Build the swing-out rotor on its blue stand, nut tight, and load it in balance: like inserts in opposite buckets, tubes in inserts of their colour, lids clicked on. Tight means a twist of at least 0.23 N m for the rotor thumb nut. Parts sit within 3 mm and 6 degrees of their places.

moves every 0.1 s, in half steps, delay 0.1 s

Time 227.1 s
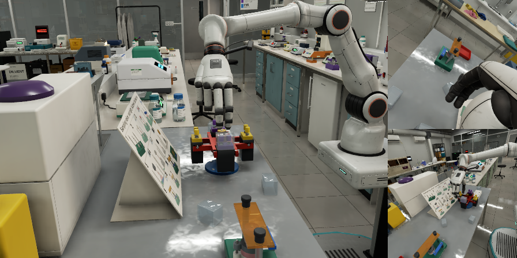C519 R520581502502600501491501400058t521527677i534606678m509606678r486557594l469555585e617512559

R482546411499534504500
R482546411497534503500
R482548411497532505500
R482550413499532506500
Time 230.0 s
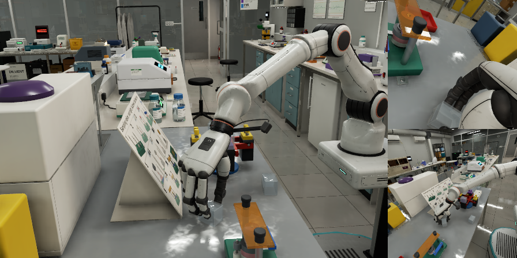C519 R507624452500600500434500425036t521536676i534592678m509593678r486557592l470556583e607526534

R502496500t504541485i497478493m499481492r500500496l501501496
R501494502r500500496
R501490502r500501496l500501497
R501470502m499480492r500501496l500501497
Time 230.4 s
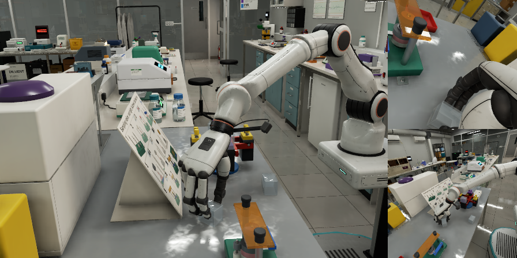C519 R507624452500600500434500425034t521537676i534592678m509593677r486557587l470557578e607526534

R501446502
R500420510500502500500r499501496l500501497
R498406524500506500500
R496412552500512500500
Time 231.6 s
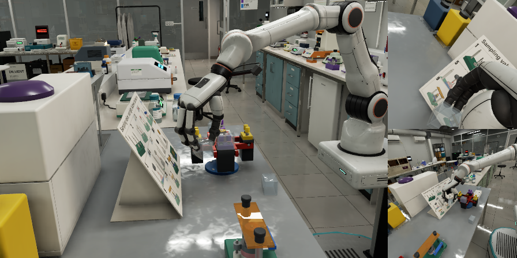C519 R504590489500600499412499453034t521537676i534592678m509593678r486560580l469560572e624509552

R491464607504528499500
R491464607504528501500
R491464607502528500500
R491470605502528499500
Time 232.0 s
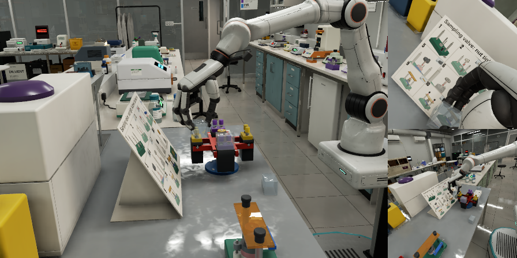C519 R501583512499600499404499473034t521537676i534592678m509593678r486560580l469560572e630506559

R493482597502526499500
R495504571502520499500
R498522541504512499500
R500520518
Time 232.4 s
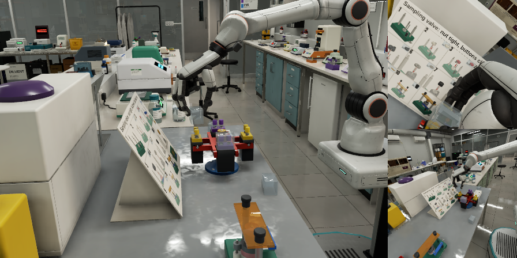C519 R500580532500600499400500492034t521537676i534592678m509593678r486560580l469560572e633505563

R501506504502500500500
hold
hold
R501508502500502498500
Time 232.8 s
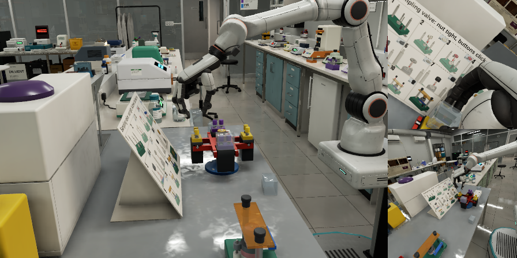C519 R499582533500600500400500493034t521537676i534592678m509593678r486560580l469560572e632505563

R501518502501506496500
R501524502
R502526500
R501536502
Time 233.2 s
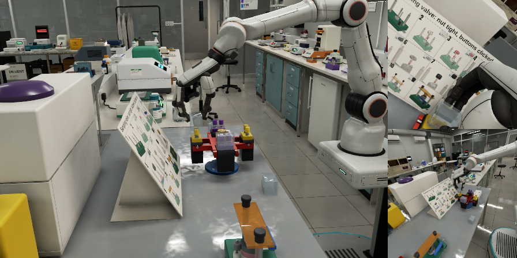C519 R499585533502600500400502495034t521537676i534592678m509593678r486560580l469560572e631505562

R501544502
R501538502
R502526500
R504512501
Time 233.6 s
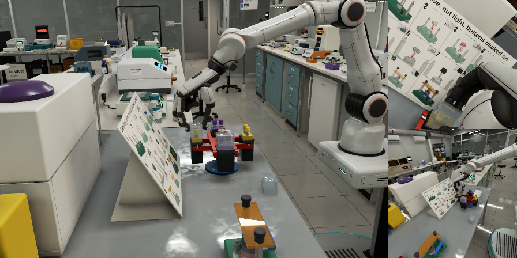C519 R499595534502600500400502495034t521537676i534592678m509593678r486560580l469560572e629506562

hold
hold
hold
R501508502
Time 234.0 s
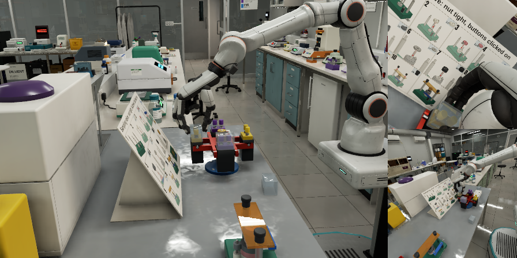C519 R499595533501600500400501495034t521537676i534592678m509593678r486560580l469560572e629506562

R501514502
R504520501
R504526501
R503528503
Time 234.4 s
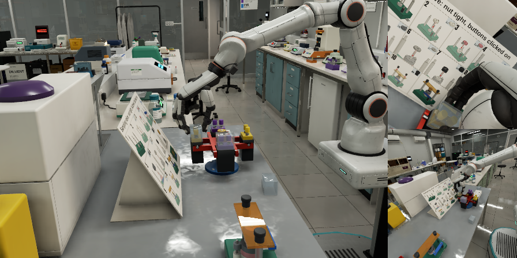C519 R499596533501600500400501495034t521537676i534592678m509593677r486560580l469560572e629506562

R503530503
hold
hold
R503520503
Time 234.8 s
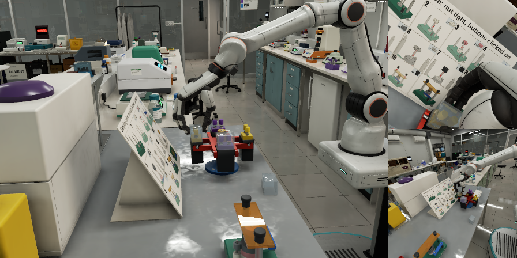C519 R499596533501600500400501495034t521537676i534592678m509593677r486560580l469560572e629506562

R503508503
R503498503
R504488501
R504486501
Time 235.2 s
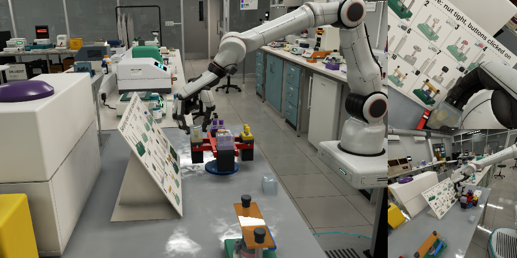C519 R499596533501600500400501495034t521537676i534592678m509593677r486560580l469560572e629506562

R502484500
hold
R501492502
hold
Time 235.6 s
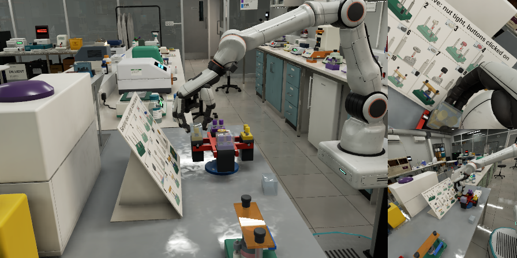C519 R499594533502600500400502495035t521537676i534592678m509593678r486560580l469560572e629506562

hold
hold
R501500502
R503506503
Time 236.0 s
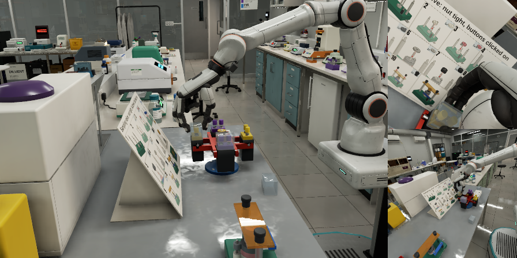C519 R499594534502600500400502495035t521537676i534592678m509593678r486560580l469560572e629506562

R503508503
R501504502
hold
R503498503
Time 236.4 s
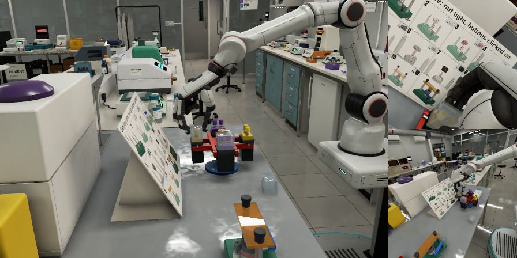C519 R499596534502600500400502495035t521537676i534592678m509593678r486560580l469560572e629506562

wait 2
Rt503531491i498483495m499485494
R501496502t501511498i499494499m500495499
Rt500499500i500501500m500501500
R502494500t500499500
Rt500499500i500502500m500502500
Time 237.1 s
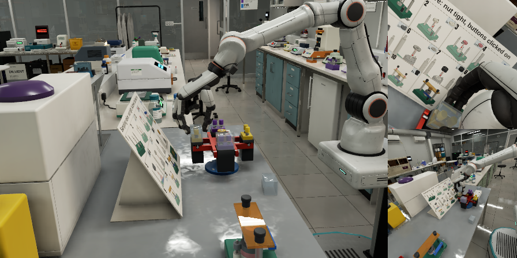C519 R499596534502600500400502495038t521535676i534594679m509595678r486560580l469560572e629506562

R501494502t500499500i500502500m500502500
Rt500496500i500507500m500505500r500499502l500499502
Rt500495500i500507500m500505500r500498506l499500504
Rt500498500m500504500r500499505l500498505
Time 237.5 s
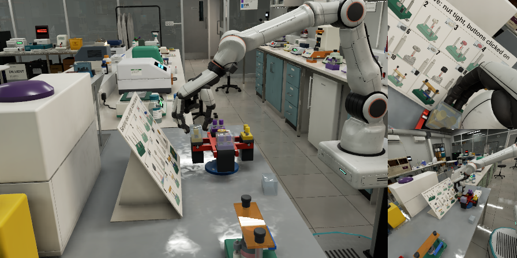C519 R499595534502600500400502495043t521533676i534597679m509598678r486560580l469560573e629506562

R504498501r500498509l502497508
Rl502497505
Rr500499506l501498504
Rl500500502
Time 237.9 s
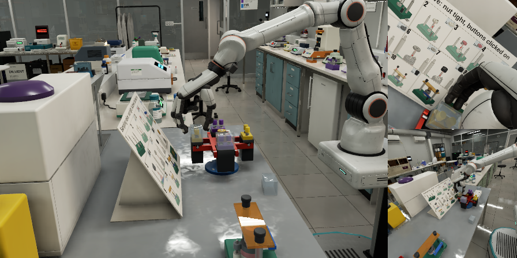C519 R499595534502600500400502495050t521531676i534602679m509602678r486557590l470556581e629506562

R502494500t500498501i499502500m500503500r500500502l500500502
R504476499t500496501i499504500m500505500l500500502
R512454493t500496500
R532436479
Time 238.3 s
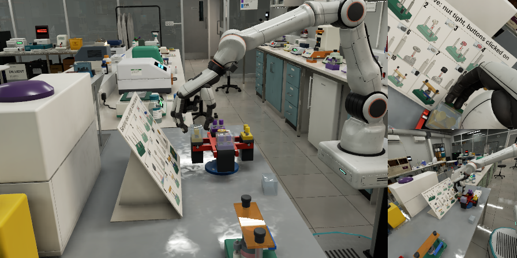C519 R500592533502600500400502495056t521528677i533605679m509605678r486557594l469556584e631505562

R550432465l501500500
R567438452500500500500
R577452445
R582468440500500500500
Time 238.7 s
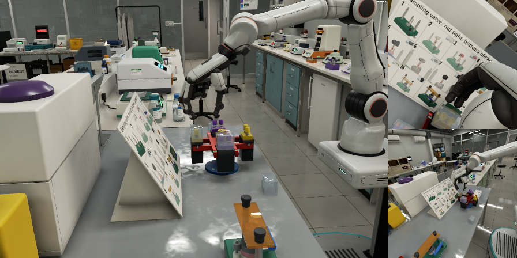C519 R511579525501600500400501495059t521526677i533606679m509606678r486557594l470556584e643502563

R585480438
R585492438
R585504438
R582522440500500498500
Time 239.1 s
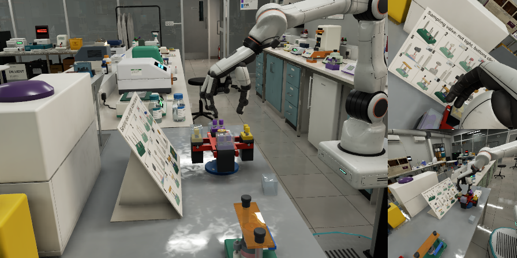C519 R526575513500600500400499496059t521526677i533606679m509606678r486557594l470556584e652500565

R580540443
R572560449
R562572457499500498500
R555584460
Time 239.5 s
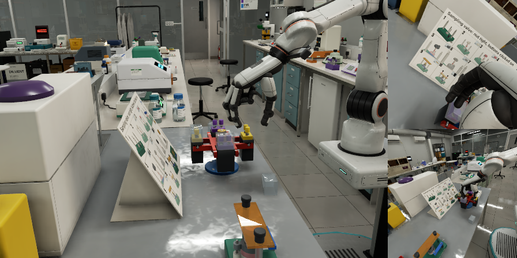C519 R543583500499600500400499496059t521526677i533606679m509606678r486557594l470556584e658500567

R547586466
R537588476
R524586485500500500500
R514574493
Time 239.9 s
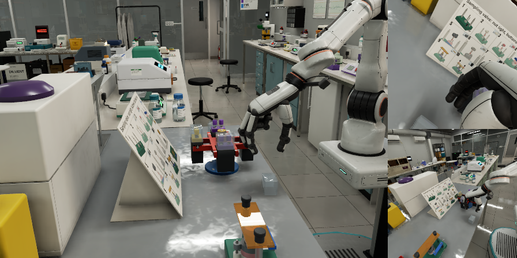C519 R553601493500600500400500496059t521526677i533606679m509606678r486557594l470556584e656500565

R506550499498500500500
R501524502
hold
hold
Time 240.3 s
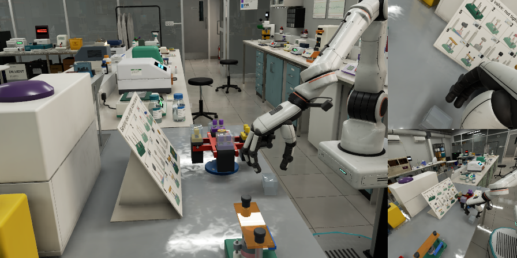C519 R555613491500600500400500496059t521526677i533606679m509606678r486557594l470556584e653501561

hold
hold
R500506500500506500500
R499514498500510500500
R499526496500510500500
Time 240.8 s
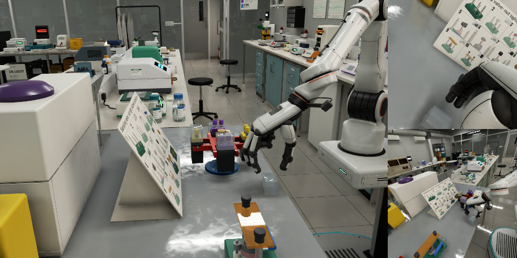C519 R554614491500600500400500498059t521526677i533606679m509606678r486557594l470556584e652501561

R500534498500508500500
R502534500
R501528502
R501516502
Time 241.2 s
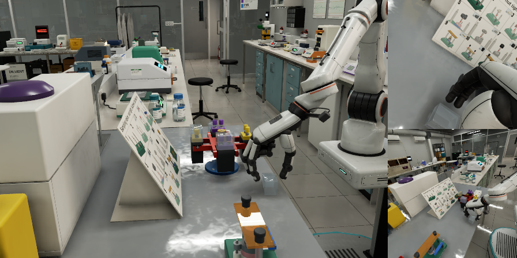C519 R554621490500600500400500504059t521526677i533606679m509606678r486557594l470556584e649501557

hold
hold
hold
Rt500505500i500493499m500495500
R500500502
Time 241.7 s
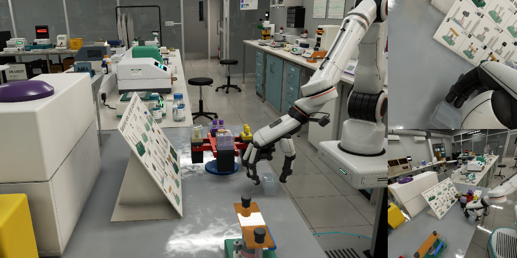C519 R554623490500600500400500504058t521527677i533606679m509606678r486557594l470556584e648502556

R500502502t500505500i500494500m500495500
Rt500504500i500496500m500495500
R501500502t500504500i500496500m500495500
R501500502t500504500i500495500m500495500
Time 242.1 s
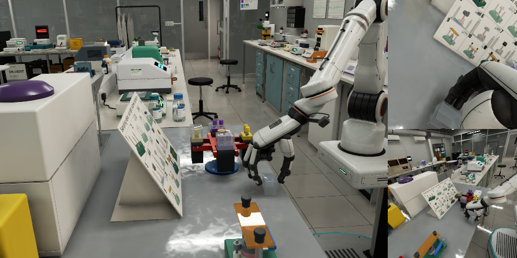C519 R554623490500600500400500504046t521532677i533598678m509600678r486557594l470556584e648502556

Rt500504500i500495500m500495500
R502500500t501500500i501500500m500495500
Rt500501500i500499500m500499500
Rt501517496i499492498m500494497r500501498l500500498
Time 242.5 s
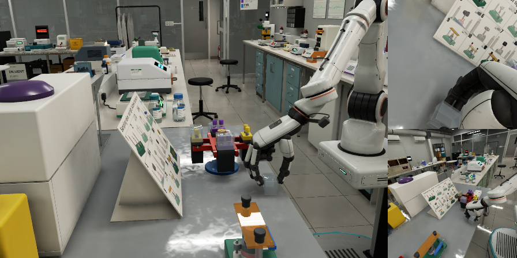C519 R554624490500600500400500504039t521534677i534595678m509594678r486557594l470556584e648502556

Rt503533490i498484495m499487494r500500496l500500496
R500498502t504542485i497479493m499481492r500500496
R500496502r499500496l501501496
Rm499480492r499500496l501501496
